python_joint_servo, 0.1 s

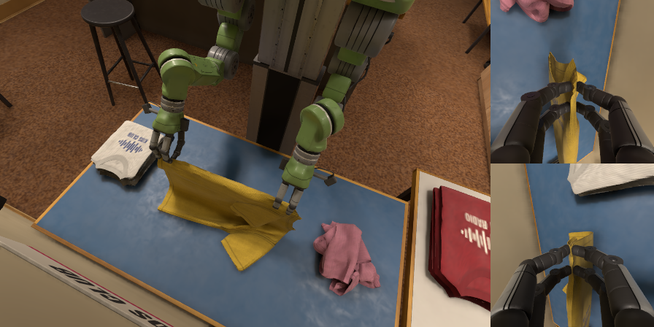R joints -3 -45 77 95 138 119 -39, 473 -182 999, 50 1 -87, -86 -1 -50, 0, tips 19 -8 144, 18 6 143, -18 8 144, -18 -8 144. L joints -3 -30 57 110 128 135 -48, 465 187 1001, 50 1 -87, 87 1 50, 1, tips 18 10 145, 18 -7 143, -18 -8 144, -18 9 145. Torso joints 718. Base. Camera 754 165 1615, -50 -18 -85, -42 91 6
right.servo_j([-0.052, -0.792, 1.352, 1.655, 2.416, 2.082, -0.677])
right.gripper.move(0.000)
right.move_thumb(0.019, -0.008, 0.144)
right.move_index(0.018, 0.006, 0.143)
right.move_middle(-0.018, 0.008, 0.144)
right.move_ring(-0.018, -0.008, 0.144)
left.servo_j([-0.047, -0.529, 0.991, 1.915, 2.229, 2.360, -0.839])
left.gripper.move(0.001)
left.move_thumb(0.018, 0.010, 0.145)
left.move_index(0.018, -0.007, 0.143)
left.move_middle(-0.018, -0.008, 0.144)
left.move_ring(-0.018, 0.009, 0.145)
torso.move(0.718)
base.move(0.000, 0.000, 0.000)

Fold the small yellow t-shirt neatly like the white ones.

right.servo_j([-0.060, -0.867, 1.266, 1.764, 2.452, 2.000, -0.629])
right.move_thumb(0.018, 0.013, 0.132)
right.move_index(0.018, -0.022, 0.125)
right.move_middle(-0.018, -0.022, 0.126)
right.move_ring(-0.018, 0.022, 0.125)
left.servo_j([-0.059, -0.589, 0.889, 2.028, 2.284, 2.263, -0.768])
left.gripper.move(0.000)
left.move_thumb(0.018, -0.012, 0.132)
left.move_index(0.018, 0.023, 0.125)
left.move_middle(-0.018, 0.022, 0.126)
left.move_ring(-0.018, -0.024, 0.124)
